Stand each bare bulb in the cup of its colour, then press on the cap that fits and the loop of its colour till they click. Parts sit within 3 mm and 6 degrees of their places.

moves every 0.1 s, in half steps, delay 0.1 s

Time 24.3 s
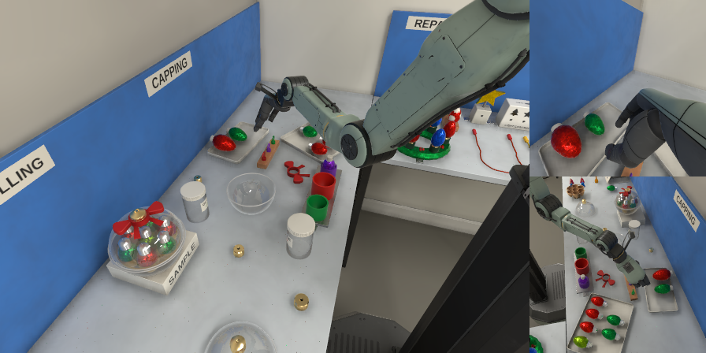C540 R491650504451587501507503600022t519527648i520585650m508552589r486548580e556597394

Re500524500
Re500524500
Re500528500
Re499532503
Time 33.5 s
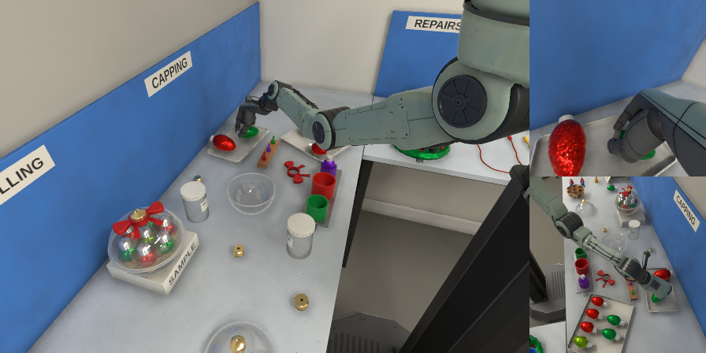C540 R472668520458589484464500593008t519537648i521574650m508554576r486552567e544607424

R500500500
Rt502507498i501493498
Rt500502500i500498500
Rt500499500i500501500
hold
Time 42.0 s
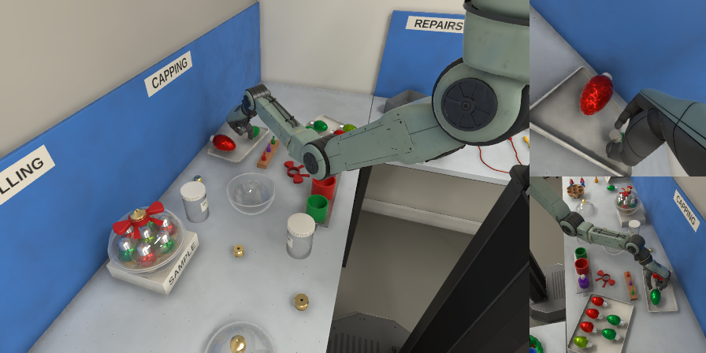C540 R478668514523592532419500558017t519531648i520580650m508552589r486548580e538619410

Rt500503500i501494500
Rt500503500i501494500
Rt500504500i500494500
Rt500499500i500498499
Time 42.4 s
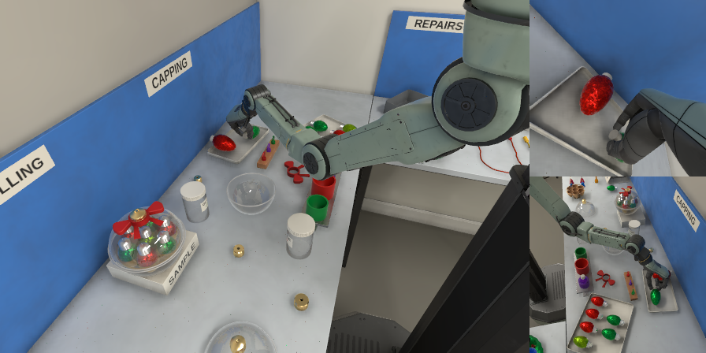C540 R478668514523592532419500558011t520534649i521574651m507552589r486548580e538619410

Rt500504499i500495498m500500499r500500499
Rt501508498i501492497m501500496r500500496
Rt501511497i501491497
R500490500498500501500m500500496r500500496
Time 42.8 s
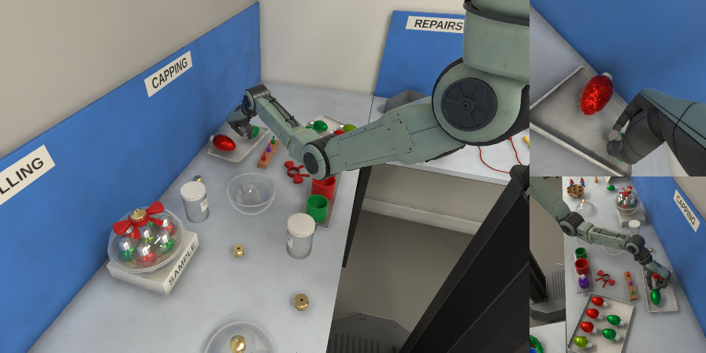C540 R478668515523592532419500558010t519534649i521572650m508553588r486549578e538619410

R500472500t501510498i502491498m500500496r500500497
R506450494493504508500m500500496r500500497
R515430482487506517500m500500496r500501497
R527422466481508520500i501490497m500500496r500501497
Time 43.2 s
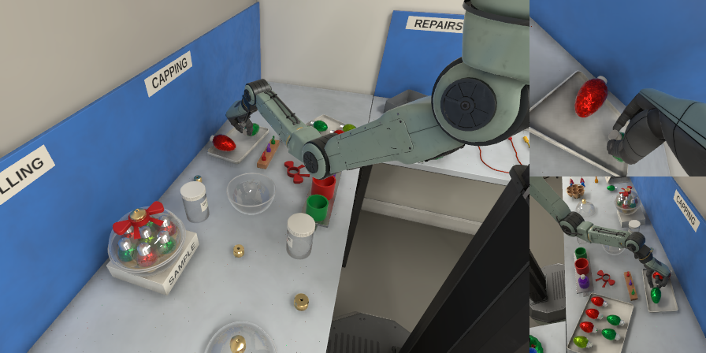C540 R478662514520593529419499559009t520535648i522572650m508553583r486549574e538619410

R537426449479508524500
R546440436477508525500m500500497r500501497
R550450427476508523500m500501497r500501497
R555460422475510524500
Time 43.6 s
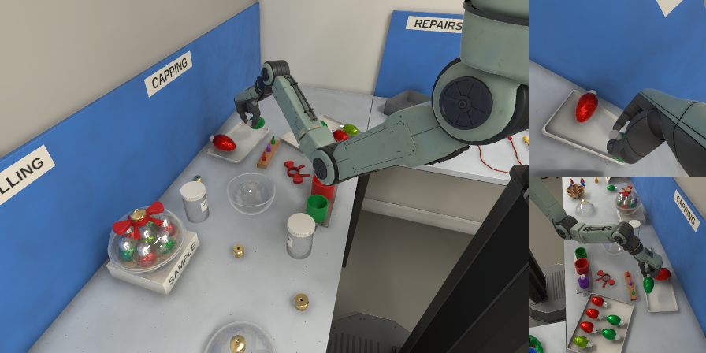C540 R485647503505599515424494564009t519535648i521572650m508553579r486550570e545624408

R555468420476510526500m500501498r500501498
R557474419476508526500
R558478416475508524500
R558482416475508524500
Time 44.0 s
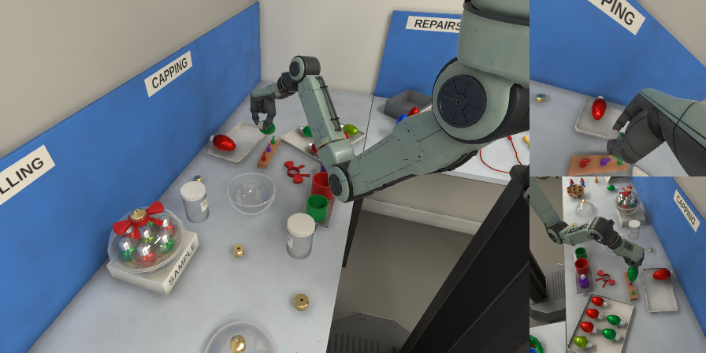C540 R497639485486599499430491571009t519535648i521572650m508554576r486551568e556632401

R557488414475508524500
R557492414476508523500
R559494413476508523500
R559496413476506526500
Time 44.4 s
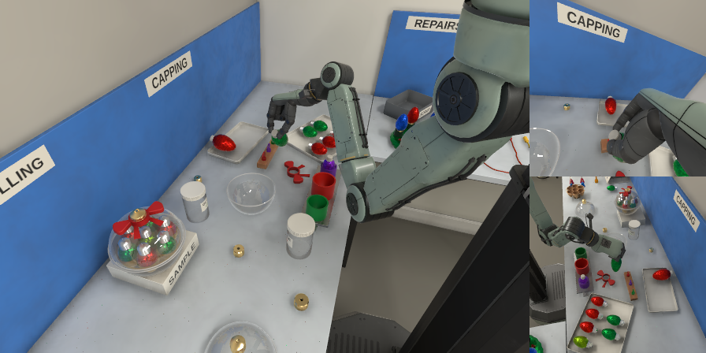C540 R509635466467593484437491577009t519535648i521572650m508554576r486551567e566640389

R557498414476506526500
R557500414475508524500
R558504412475508524500
R558508412476506526500
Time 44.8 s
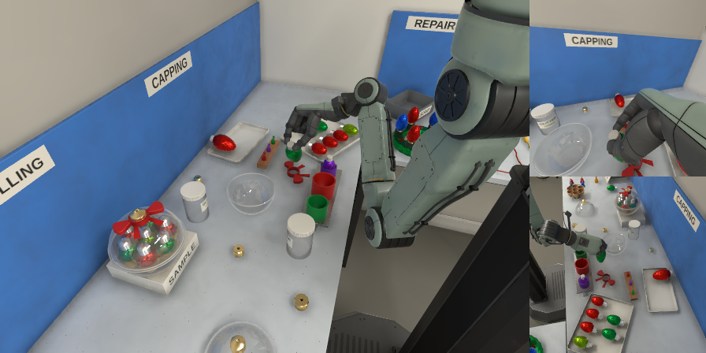C540 R521634446449581472443493582009t519535648i521572650m508554576r486551567e575646373

R558510412476506526500
R555514415477508525500
R551518420478508522500
R539520436482504517500
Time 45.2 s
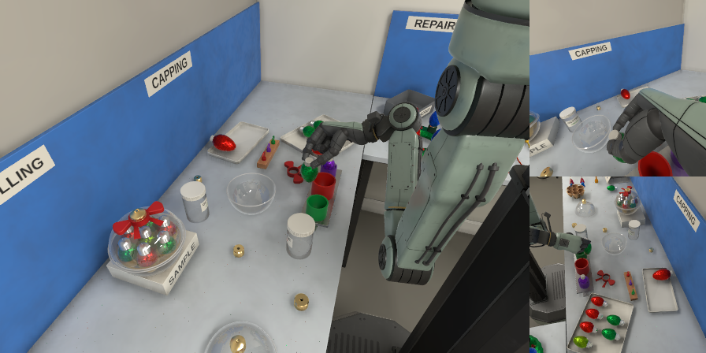C540 R533635427432564464450496587009t519535648i521572650m508554576r486551567e577649352

R526520457487502514500
R515518478491500508500
R507510492
hold
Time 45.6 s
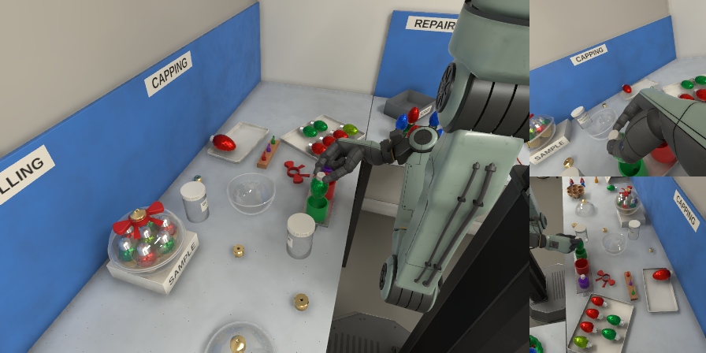C540 R539638416425553461453500588009t519535648i521572650m508554576r486551567e574649340

hold
hold
hold
R498518501497500499500
